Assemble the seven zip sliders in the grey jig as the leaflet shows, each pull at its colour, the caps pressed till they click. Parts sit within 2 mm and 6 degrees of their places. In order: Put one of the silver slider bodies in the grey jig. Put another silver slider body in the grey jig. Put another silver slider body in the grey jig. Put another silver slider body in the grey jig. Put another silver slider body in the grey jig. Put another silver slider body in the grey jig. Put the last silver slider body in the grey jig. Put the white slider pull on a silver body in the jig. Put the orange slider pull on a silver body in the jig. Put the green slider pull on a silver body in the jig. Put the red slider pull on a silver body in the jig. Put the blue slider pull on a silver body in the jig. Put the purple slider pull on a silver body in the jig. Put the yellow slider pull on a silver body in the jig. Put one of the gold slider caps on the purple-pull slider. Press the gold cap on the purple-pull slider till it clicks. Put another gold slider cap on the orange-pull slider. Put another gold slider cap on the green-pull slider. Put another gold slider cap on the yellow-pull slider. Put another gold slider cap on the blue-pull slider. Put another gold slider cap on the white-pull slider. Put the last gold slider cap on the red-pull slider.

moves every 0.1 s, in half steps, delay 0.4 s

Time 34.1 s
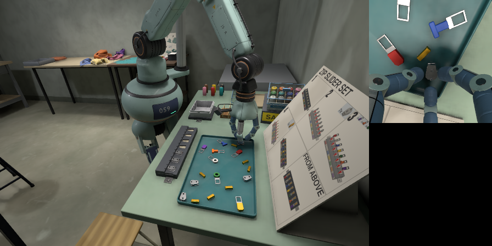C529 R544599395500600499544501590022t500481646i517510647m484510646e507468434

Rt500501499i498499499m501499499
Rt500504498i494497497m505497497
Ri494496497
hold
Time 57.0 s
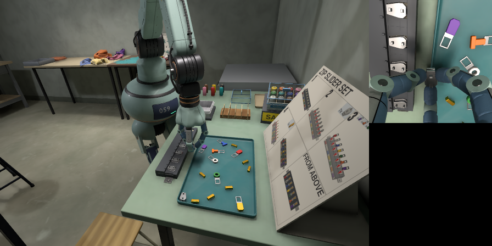C529 R498593382500600499582500443014t500486647i514508647m487508646e482459428

R493506560502420501500
R495510552502430501500
R496514541503442499500
R496514532502456501500
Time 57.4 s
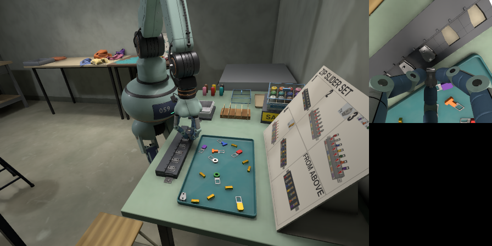C529 R497594399500600499598500518014t500486647i514508647m487508646e483454434

R499516520500474500500
R501518507500490500500t500504498i495496497m503498499
R499512502m503499499
R500504500500500500500
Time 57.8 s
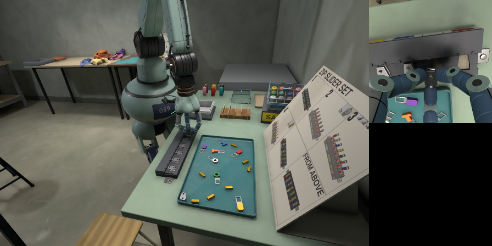C529 R496596409500600500580500559014t500486647i514508647m487508646e484452437

Ri495496498
Rm503498499
hold
R498500499
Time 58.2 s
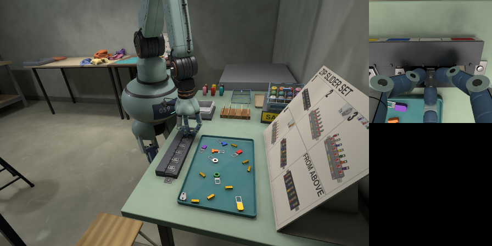C529 R496599411500600500573500569015t500485647i514508647m486508646e485454436

hold
R499502502
Rt500503499i496497498m502498499
R500502500t500501500i499499500m501499500
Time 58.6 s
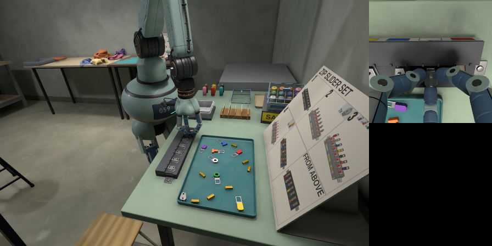C529 R496599411500600500573500569015t500486647i514508647m486508646e485454436

Rt500499500i501501500m499501500
Rt500497500i503502500m497502500
hold
hold
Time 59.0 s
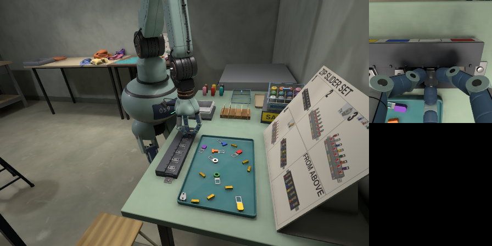C529 R495600411500600500573500569015t500485647i514508647m486508646e485454435

Ri502501500m500501500
Rt500499500m501500500
hold
hold
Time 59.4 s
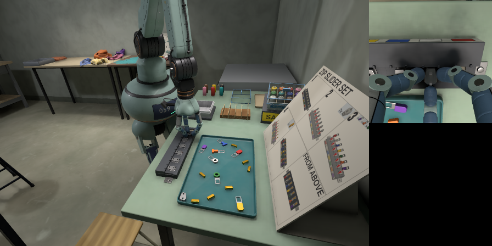C529 R495600411500600500573500569020t500483647i515509647m484509647e485454435

R500488500
R499478497500504500500
R498476478500522500500
R499480454500542500500
R500486432500562500500m499500500
R498490415500578500500t500499500
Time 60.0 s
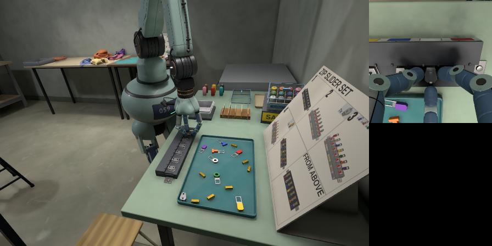C529 R495599411500600500573500569022t500482647i517510647m484510647e485453436

R497494399500590500500
R499498388500598500500
R498500381500604500500
R499502379499604502500
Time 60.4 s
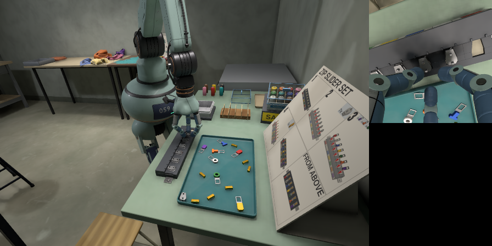C529 R495594400500600500593500537022t500482647i517510647m484510647e482452436

R498502385497600501500
R498502390497596501500
R497504399497586501500
R499508413498572499500
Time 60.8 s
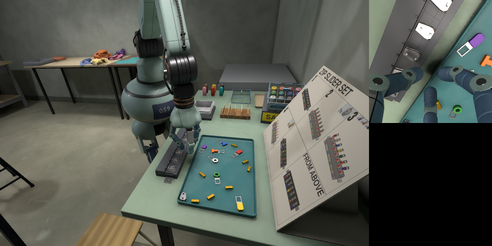C529 R494593379500600501596500473023t500481647i517510647m483510647e480460427

R498510431498560499500
R499512443497550501500
R498514461497534501500
R499516477498520499500
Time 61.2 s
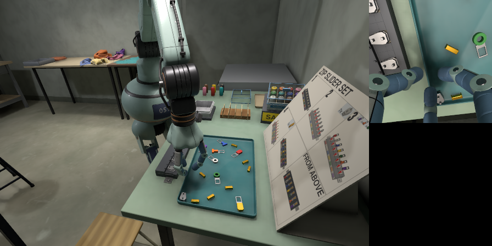C529 R494594355499600501555501417023t500481647i517510647m483510647e479472416

R499510488
hold
hold
R502500501500500500500
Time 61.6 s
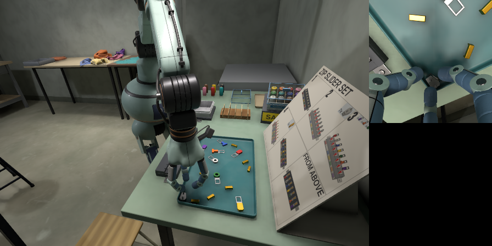C529 R493597341499600500519500402023t500481647i517510647m483510647e479481410

hold
hold
R500506500
R500512500
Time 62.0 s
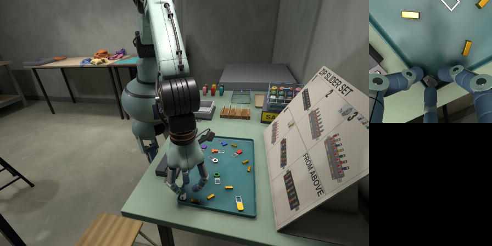C529 R493598341500600500518500402023t500481647i517510647m483510647e479483409

R500512500
R500508500
R500506500
R500504500
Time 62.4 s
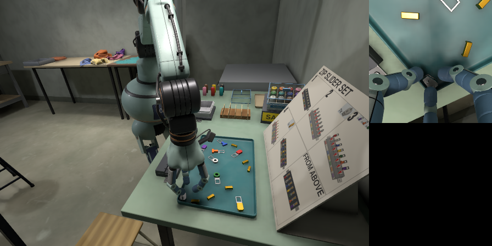C529 R493599341500600500518500402023t500481647i517510647m483510647e479483409

hold
hold
hold
hold
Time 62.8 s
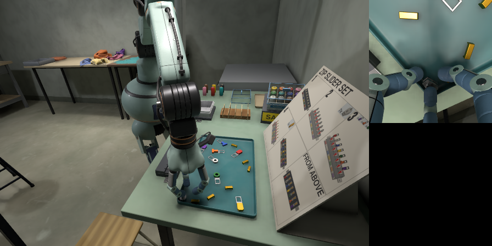C529 R493600340500600500518500402023t500481647i517510647m484509646e479485408

R502502501
R506502506
R510502507
R512500511m500500501
R516500513
R518502517
R520502518
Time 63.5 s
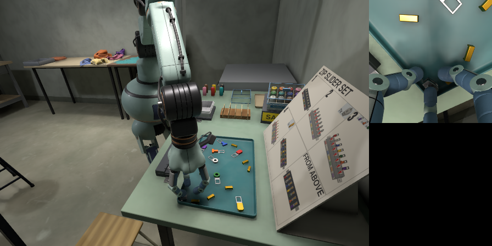C529 R494601341500600500518500402023t500481647i517510647m483510646e479485408

R520502518
R519502515m501500500
R514502512
R512502511
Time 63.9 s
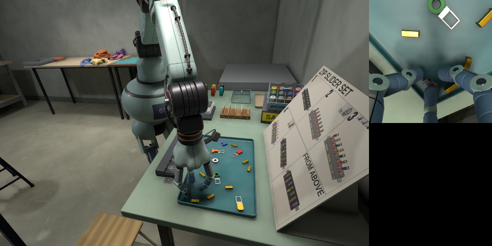C529 R498600344500600500517500402023t500481647i517510647m483510647e481483410

hold
hold
hold
hold
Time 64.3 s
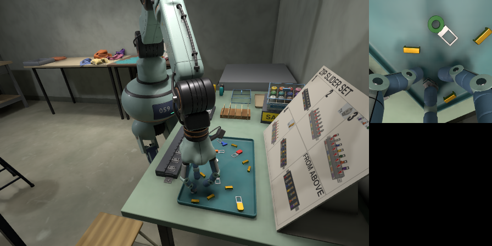C529 R501600347500600500517500402023t500481647i517510647m483510647e483481411

hold
R502502501
R505502503m499500500
R508500506
R510500507
R510500507
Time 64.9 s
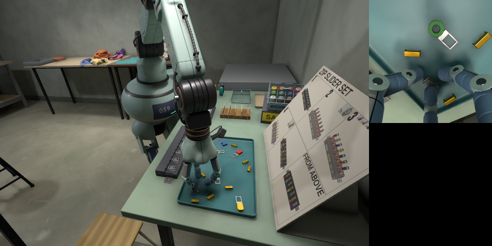C529 R502600348500600500518500402022t500481647i517510647m484509647e484481412

hold
R502496501
R498490499500496500500
R498486499500490500500
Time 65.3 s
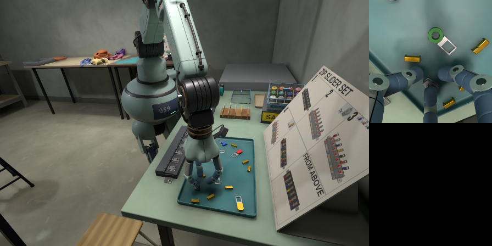C529 R504600349500600500518500402023t500481647i517510647m483509647e484481412

R496488495500474500500
R491492491500458500500
R488496489500444500500
R488500489500440500500
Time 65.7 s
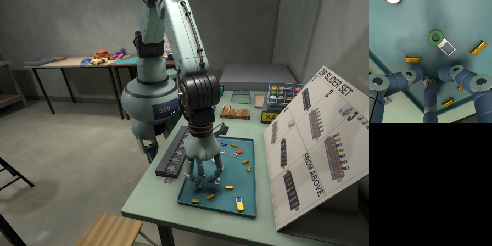C529 R504599349500600500520500402023t500481647i517510647m483509647e485480413

R491502491500444500500
R493502492500452500500
R494506494500464500500
R496508495500476500500
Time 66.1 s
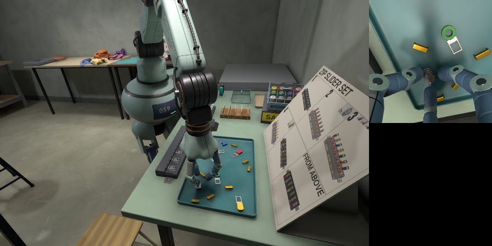C529 R502597348500600500546500411023t500481647i517510647m483509647e483479413

hold
R500500500500498500500
hold
R500500500
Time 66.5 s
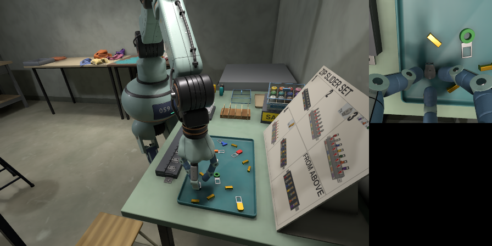C529 R501598346500600500575500434023t500481647i517510647m483509647e483480412

R500502500
R500510500500502500500
R500518500500504500500
R500520500500504500500
R500518500t500505500i495497500m504498500
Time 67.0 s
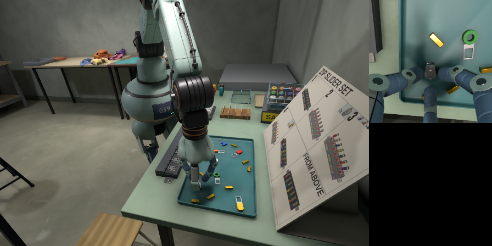C529 R500599346500600500578500437023t500481647i517510647m483509647e482481411

R500512500
Rt500505500m505498500
R500502500t500501500i499500500m502499500
Rt500504498i495497497m504497497
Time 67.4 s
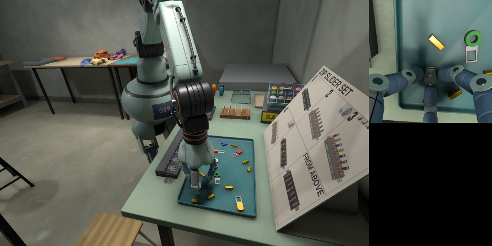C529 R500602346500600500576500435023t500481647i517510647m483509647e483483410

Rt500505497i493496496m506496496
hold
R500500500i495496497m505498498
R500496500t500503499i496497498m503499499
R499488502
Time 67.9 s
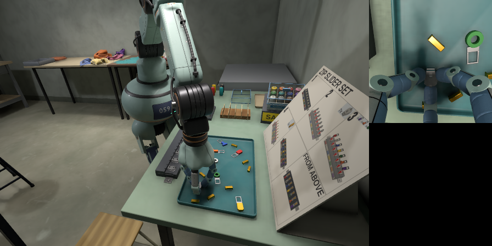C529 R500603346500600500576500435016t500484647i514508647m486508647e483484410

R499478506500496500500
R498470526500486500500
R499466549500476500500
R499468574500462500500
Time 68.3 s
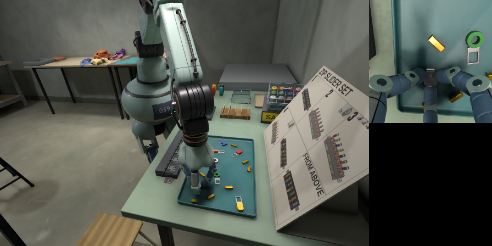C529 R500603346500600500576500435014t500485646i513508646m487507646e483484410

R499476595500450500500
R496486614502440501500
R496494627502432501500t500504498m504497498
R495498633502428501500t500505498
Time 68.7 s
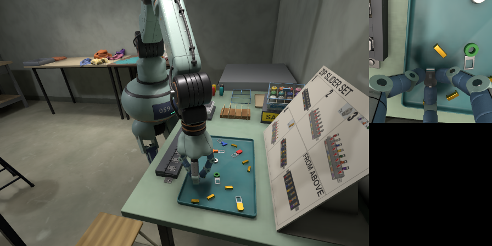C529 R500597352500600499582500443015t500485647i513508646m487508646e482476414

R494498635502426501500i495496498
R496500627502428501500m505497498
R497502616502432501500i495496497
R497506603503438499500
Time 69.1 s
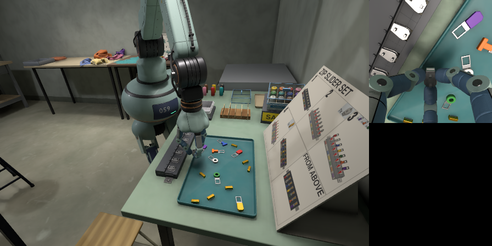C529 R500594375500600499599500484015t500485647i513508646m487508646e483461426

R497510587503448499500
R497514569502458501500
R499516552502466501500t500504498i496497498m503499498
R500518530502482501500
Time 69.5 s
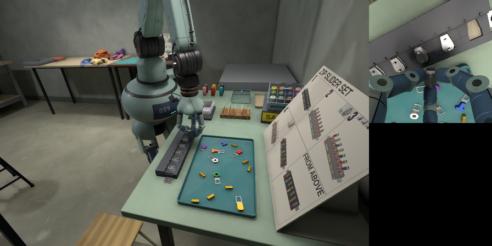C529 R499594404500600499592501538014t500485647i513508647m487507646e484452437

R499520511502494501500
Rm503498499
R500504500501500498500
hold
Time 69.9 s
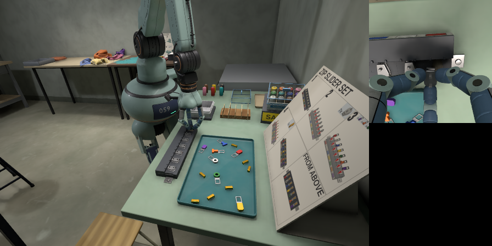C529 R499597419500600499574500567014t500485647i513508646m487507646e486450441

hold
hold
R501500498500498500500
hold
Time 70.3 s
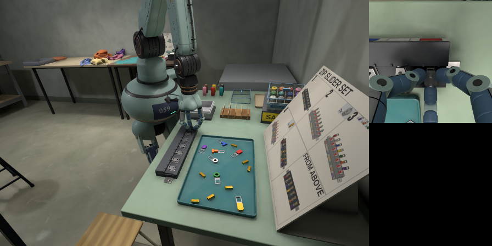C529 R498599421500600500572500569015t500485646i513508646m486508646e488452439

R500502500499498502500
R500504500t500502499i497497499
R500502500t500501500i499499500m501499500
Rt500499500i501501500m499501500
